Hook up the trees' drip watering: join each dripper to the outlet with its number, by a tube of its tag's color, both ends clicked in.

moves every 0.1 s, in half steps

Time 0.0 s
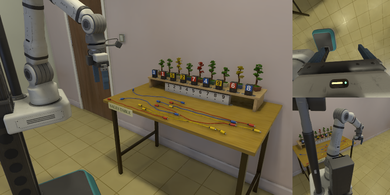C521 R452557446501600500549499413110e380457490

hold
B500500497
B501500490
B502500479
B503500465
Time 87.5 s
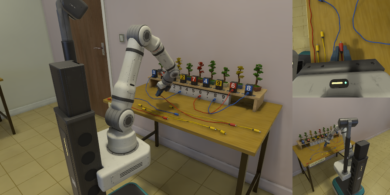C521 R515618579462582542574500567013e490514498

R512440547500540500500
R512448551500540500500
R515456555500542500500
R517466560500542500500
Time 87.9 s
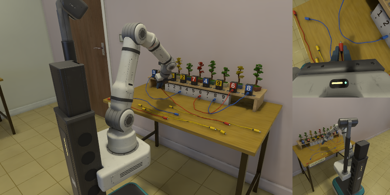C521 R517608589475582551590500543013e485512495

R518474563503542499500
R517482569503540499500
R518488572500540500500
R520494573500542500500
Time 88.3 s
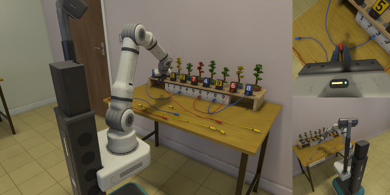C521 R521605603490582556599500517013e484513499

R520500573500542500500
R520506573501542498500
R518512572500542500500
R518520567500542500500
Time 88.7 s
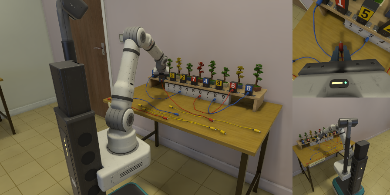C521 R525607618507582557599500488013e484516508

R516526562501542498500
R516540556501542498500
R514550550502542501500
R517564545502542501500
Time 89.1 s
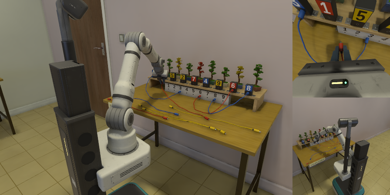C521 R528615629523582553592500460013e485523519

R517570541501542498500
R519576535501540498500
R520572529500536500500
R517556521500526500500
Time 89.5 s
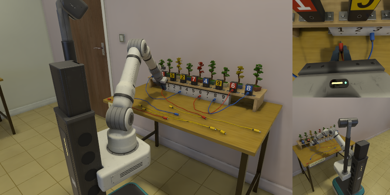C521 R531630636535582545579500438013e485533532

R511536514500516500500
R506516505
R502506501500504500500
hold
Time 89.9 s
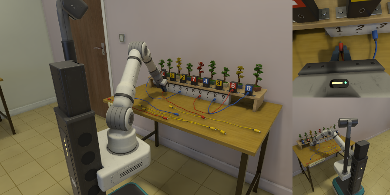C521 R532633637538582543575500434013e486537536

hold
hold
R509498509
R516496518503500499500
R521498522
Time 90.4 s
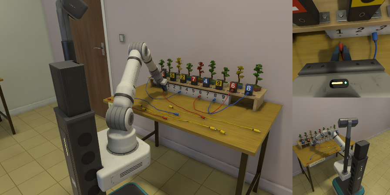C521 R534633639538582543575500434013e487538537

R519498522
R518498519
R514498517
R509498513
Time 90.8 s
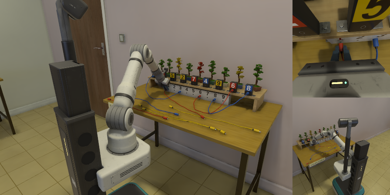C521 R537633642538582543575500434013e488541539

R513498515503500497500
R514498517
R517498521
R521498522
